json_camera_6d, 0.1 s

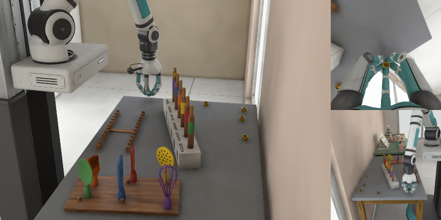R -66 -77 1724, 1 91 41, 23 -40 89, 14, tips 0 -15 145, 15 -5 145, 9 12 145, -9 11 146, -13 -4 145. Base. Camera 669, 0 -91 -41
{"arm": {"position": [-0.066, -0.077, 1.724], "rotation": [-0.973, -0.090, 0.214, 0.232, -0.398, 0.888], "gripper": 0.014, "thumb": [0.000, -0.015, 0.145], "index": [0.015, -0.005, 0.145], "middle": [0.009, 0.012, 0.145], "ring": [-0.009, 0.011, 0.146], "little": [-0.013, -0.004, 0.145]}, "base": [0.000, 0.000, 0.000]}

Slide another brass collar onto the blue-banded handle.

{"arm": {"position": [-0.060, -0.109, 1.696], "rotation": [-0.973, -0.090, 0.214, 0.232, -0.397, 0.888], "gripper": 0.000, "thumb": [0.000, -0.004, 0.139], "index": [0.000, 0.000, 0.135], "middle": [-0.001, -0.001, 0.135], "ring": [0.002, -0.001, 0.136], "little": [0.001, 0.000, 0.136]}, "base": [0.000, 0.000, 0.000]}
